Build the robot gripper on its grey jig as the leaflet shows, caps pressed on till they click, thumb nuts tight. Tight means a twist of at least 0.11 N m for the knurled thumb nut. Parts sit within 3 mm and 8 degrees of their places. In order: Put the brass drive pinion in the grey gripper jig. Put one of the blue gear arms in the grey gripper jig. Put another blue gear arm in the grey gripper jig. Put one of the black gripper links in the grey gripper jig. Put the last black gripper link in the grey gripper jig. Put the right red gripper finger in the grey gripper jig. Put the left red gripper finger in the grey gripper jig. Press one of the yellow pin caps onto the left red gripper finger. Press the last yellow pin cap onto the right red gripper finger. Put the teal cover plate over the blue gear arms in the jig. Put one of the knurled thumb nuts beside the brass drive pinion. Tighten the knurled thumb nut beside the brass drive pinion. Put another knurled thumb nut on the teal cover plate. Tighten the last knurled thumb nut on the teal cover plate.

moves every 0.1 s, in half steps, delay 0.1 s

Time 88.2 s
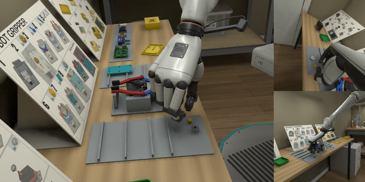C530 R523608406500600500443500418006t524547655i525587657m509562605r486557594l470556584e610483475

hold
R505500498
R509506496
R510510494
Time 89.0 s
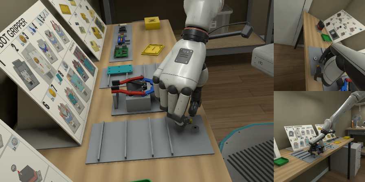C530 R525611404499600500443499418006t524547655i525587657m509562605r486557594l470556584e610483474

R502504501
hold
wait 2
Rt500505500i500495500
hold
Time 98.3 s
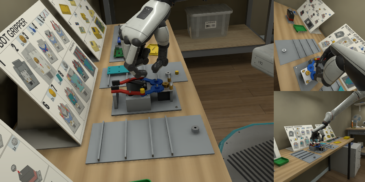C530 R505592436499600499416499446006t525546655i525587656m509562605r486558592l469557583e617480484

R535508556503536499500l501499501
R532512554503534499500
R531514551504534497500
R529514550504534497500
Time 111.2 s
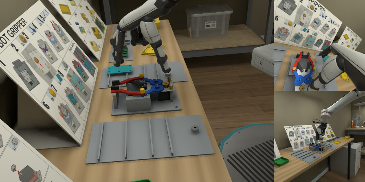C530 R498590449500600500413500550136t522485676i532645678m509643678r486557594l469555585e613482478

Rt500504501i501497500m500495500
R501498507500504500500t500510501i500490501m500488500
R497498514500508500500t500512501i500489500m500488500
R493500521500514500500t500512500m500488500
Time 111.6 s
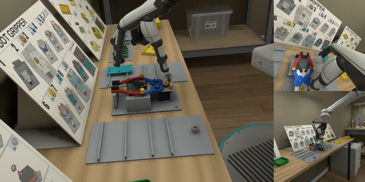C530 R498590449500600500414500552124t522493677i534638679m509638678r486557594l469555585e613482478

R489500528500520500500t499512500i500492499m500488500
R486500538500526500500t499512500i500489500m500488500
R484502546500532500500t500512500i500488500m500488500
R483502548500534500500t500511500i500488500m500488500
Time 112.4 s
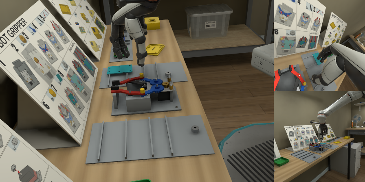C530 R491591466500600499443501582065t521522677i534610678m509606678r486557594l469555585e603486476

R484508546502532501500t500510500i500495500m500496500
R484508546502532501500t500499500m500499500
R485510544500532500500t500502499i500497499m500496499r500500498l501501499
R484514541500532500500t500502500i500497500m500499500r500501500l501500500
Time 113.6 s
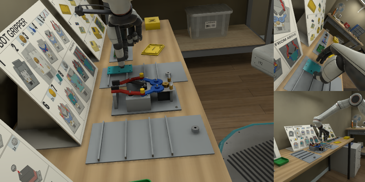C530 R482601486500600500500500600045t522533676i534600678m509600678r486557594l469555584e581500476

R502498501
hold
hold
R502508501
R500516500
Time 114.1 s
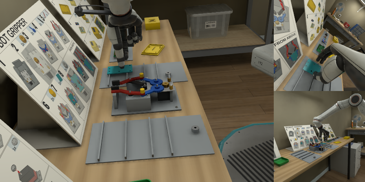C530 R482601486500600500500500600046t521533676i534600678m509600678r486557594l469555584e580500476

R500518500
R500514500
R502512501
R502508501
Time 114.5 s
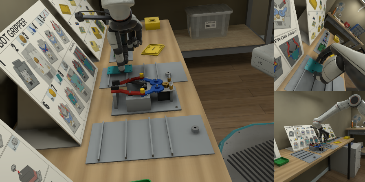C530 R482605486500600500500500600046t521533676i534600678m509600678r486557594l469555584e579502476

hold
hold
Rt500502500i500498500m500497500
Rt500505500i500496500m500495500
Ri500496500m500495500
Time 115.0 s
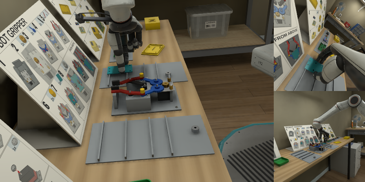C530 R482606486500600500500500600045t522533676i534599678m509600678r486557594l469555584e579502476

Rt500504500i500496500m500495500
Rt500504500i500496500m500500499
Rt500499500i500496500
Ri500496500
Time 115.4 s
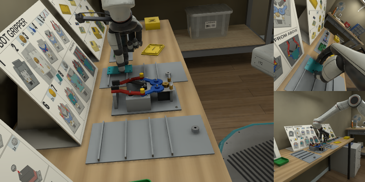C530 R482606486500600500500500600037t522537677i534594678m509596678r486557594l469555584e579502476

Rt500501500i500501500
Rt500506499i500499499m500499500r500500499l501500499
Rt501511498i499498499m500497499r500500496l501501496
Rt501512497i499495499m500495499
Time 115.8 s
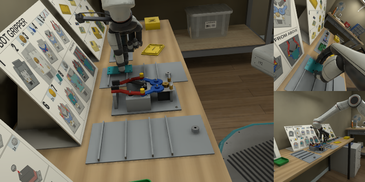C530 R482606486500600500500500600036t521537677i534593678m509597677r486557593l470556584e579502476

Rr500500496l501501496
Rr500500496l501501497
Rr500500496l501501497
Rr500501496l500501497
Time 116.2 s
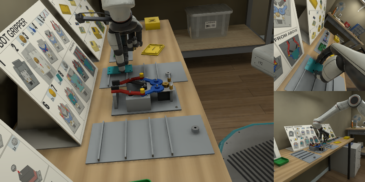C530 R482606486500600500500500600036t521538676i533593678m509597678r486557587l470557578e579502476

Rr500501496l500501497
R504494497
R507488492r499501497l500501497
R511478483
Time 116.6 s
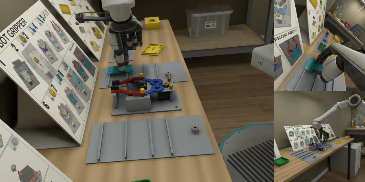C530 R482605486500600500500500600036t521538676i533593678m509597678r486558583l470558575e579502476

R518472471r500502498l500501498
R527466455
R535462441500502500500r500502498
R541460429
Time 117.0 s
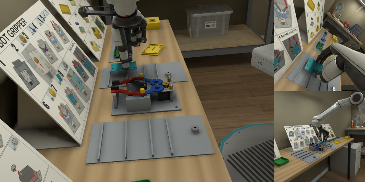C530 R487599478500600500501500600036t521538676i533593678m509597678r486560581l469560573e583499474

R545462422498502499500
R547466419499502497500
R547468419499502497500
R548472417
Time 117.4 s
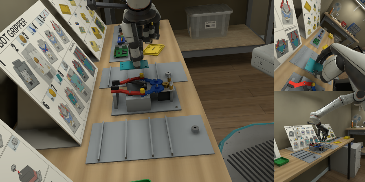C530 R497592461500600500502500600036t521538676i533593678m509597678r486560580l469560572e589495469

R550474418498502499500
R547482423
R540490433499502497500
R532502447
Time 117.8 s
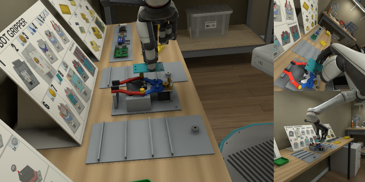C530 R507587444500600500503500600036t521538676i533593678m509597678r486560580l469560572e595494464

R523510462
R513514480
R508512490
R503508499
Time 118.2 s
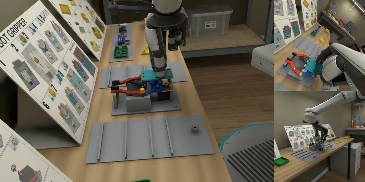C530 R512589436501600500504500600036t521538676i533593678m509597678r486560580l469560572e595495460

hold
R501498503
hold
hold
R502502501
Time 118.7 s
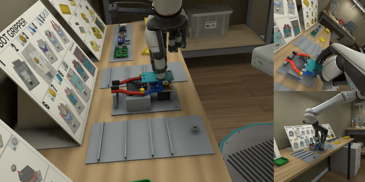C530 R512590436501600500504500600036t521538676i533593678m509597678r486560580l469560572e595495459

R502504501500502500500
R501504503
R501504503500500500500
R501506503
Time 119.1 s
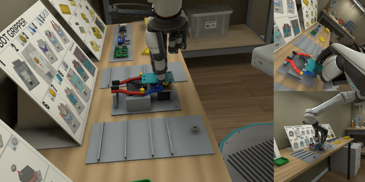C530 R512591436501600500505500600036t521538676i533593678m509597678r486560580l469560572e594495459

R502508501
R502508501
R502508501
R501508503
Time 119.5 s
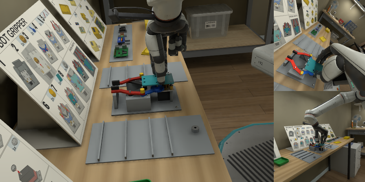C530 R512593436501600500505500600036t521538676i533593678m509597678r486560580l469560572e594496459

R501508503
hold
hold
hold
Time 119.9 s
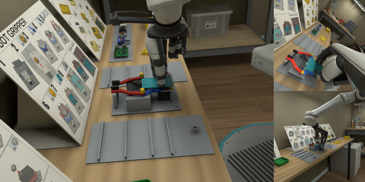C530 R512595436501600500505500600036t521538676i533593678m509598678r486560580l469560572e594496459

Rt501510498i500496499m499495498r499500501
Rt501504499i500500499m500497499r500499502l500500503
Rt501498500i500504500m500500499r500498507l502496507
Rt500496500i500506500m500501500r500497512l501496510
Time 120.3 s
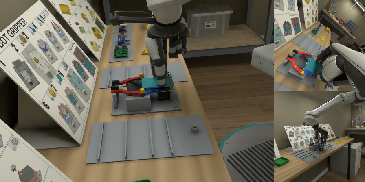C530 R512595436501600500505500600036t521538676i534593677m509598678r486559582l469559574e594496459

hold
Rr500500506l500500505
hold
Rr500500501
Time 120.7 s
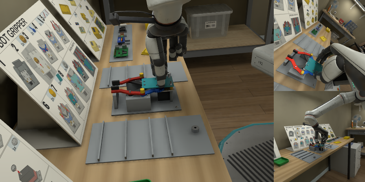C530 R512594436501600500505500600043t521534676i534599678m509598678r486557593l470556584e594496459

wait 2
R501492503
R501486503
R502480501
R502480501
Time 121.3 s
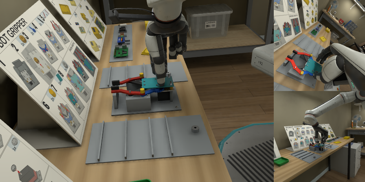C530 R512593436501600500505500600043t521534676i534599678m509598678r486557594l470556585e594496459

hold
R501496503
hold
hold
hold
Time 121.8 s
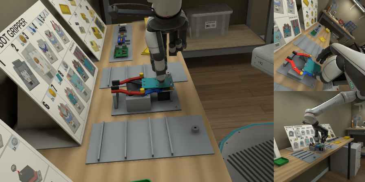C530 R512591436501600500505500600043t521534676i534599678m509598678r486557594l470556585e595495459

Rt500495501i499507502m499495497
Rt500480503i496523503m498476481
Rt500463502i492537501m499466457
Rt501461498i492533498m501472445
Rt501472495i492524495m502492458
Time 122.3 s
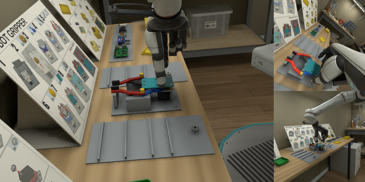C530 R512591436501600500505500600074t521504680i527632681m507566642r486557594l470556585e594495459

Rm501498479
Rm500499491
Rm500500493
Rm500501495
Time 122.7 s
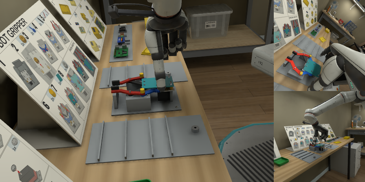C530 R512591436501600500505500600099t522484675i521648676m509561609r486557594l470556585e594495459

hold
hold
R503490499500496500500t500510502i500491502
R504484497500492500500t500516502i500485502
R507482488500482500500t500517501i500484501
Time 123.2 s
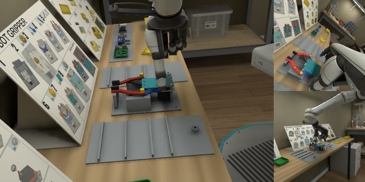C530 R512590436501600500502500600090t522490676i521642678m509562605r486557594l470556585e595495459

R510488478500470500500t500512500i500489500
R513494468500458500500t500511500i500489500
R517502461502450501500t500513500i500488500
R518508460501446503500t500513500i500489500
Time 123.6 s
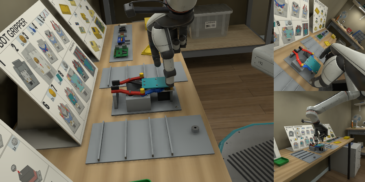C530 R514588430501600501477500597063t522509677i521624678m509562605r486557594l470556585e600492460

R518510460499446502500t500510498i500489494
R518512460499448502500t500508493i500488487
R517516461499448502500t500509486i502488480
R519518462497446501500t500506487i502489485
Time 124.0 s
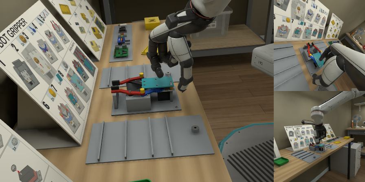C530 R517591421500600502440498580039t522523672i522606667m509562605r486557594l470556585e608487462

R519518462497446501500t500503492i502490493
R518518464499448502500t501506491i501490499
R516520463499446502500t502512493i501495500
R515522465497446501500i501496500
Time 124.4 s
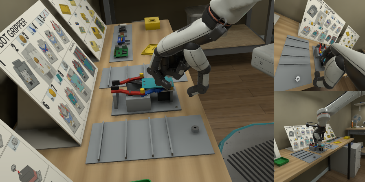C530 R521596412499600502413498549024t523532657i524592657m509562605r486557594l470556585e614484465

R517524466497446501500t501507499
R516522468496448503500i500498500
R516524468496448503500
R514524471496450500500t500502500
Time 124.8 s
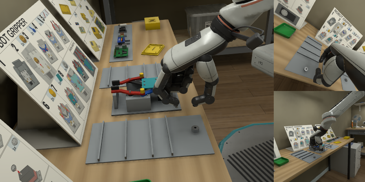C530 R524602404498600502401497510013t524541655i525590657m509562605r486557594l470556585e618483468

R511524476496458500500t500500499i500498499
R506520485497466501500t500502498i500495498m500500497r500500497l501500497
R505516491497474501500t501500500i500499500m500500501r499500500l501500500
R502510497497482501500t500501501i500501501m500500501r500500501l500500501
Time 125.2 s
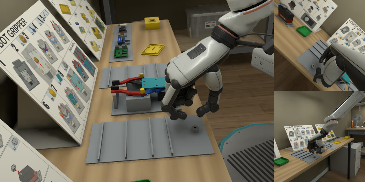C530 R526607399497600501402497480010t524543653i525587656m509562603r486557592l470556583e617482469

R502506501497490501500
R501502503
hold
hold
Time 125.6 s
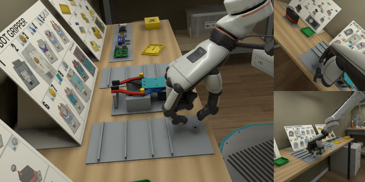C530 R526608398497600499404497473011t524543655i525589657m509562605r486557594l470556585e617482469

hold
R502504497
R505508491
R506514490
R505514491
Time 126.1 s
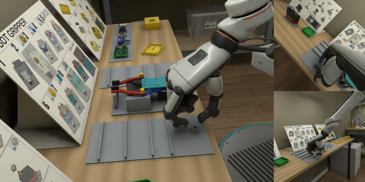C530 R527610397497600499404497474011t524543655i525589657m509562605r486557594l470556585e616483468

R504516493
R502512497
R502508501
R502504501
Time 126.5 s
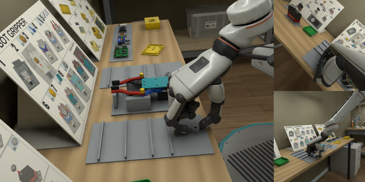C530 R527613395497600499404497474011t524543655i525589657m509562605r486557594l470556585e615484466

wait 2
R501498503
Rt500505500i500495500
hold
Rt500504500i500494500
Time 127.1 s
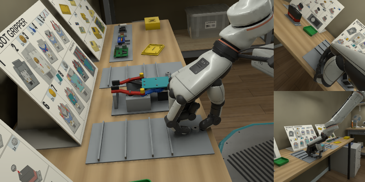C530 R527614395497600499404497474009t524545655i525588657m509562605r486557594l470556585e614484466

Rt500503500i501494500
Rt500498500i500499499
Rt500500499i500498498m500500499r500500499l501500499
Rt501502498i501497498m500500495r500500496l501500496
